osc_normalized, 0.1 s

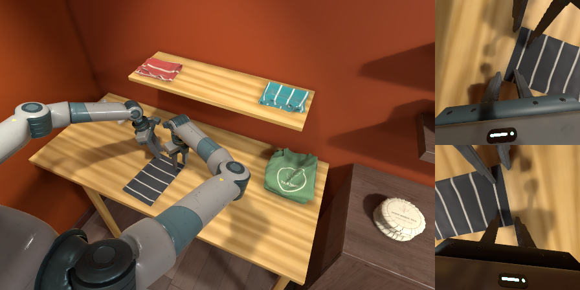R 682 -149 17, 2 10 -99, 78 -63 -5, 40. L 724 -35 18, 1 -30 -96, -99 -16 4, 35. Base. Camera -31 -462 983, 66 13 -74, 21 -98 2

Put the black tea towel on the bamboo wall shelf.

[0.000, 0.002, -0.007, 0.000, 0.000, 0.000, 0.38, 0.000, 0.000, 0.000, 0.000, 0.000, 0.000, 0.45, 0.000, 0.000, 0.000]
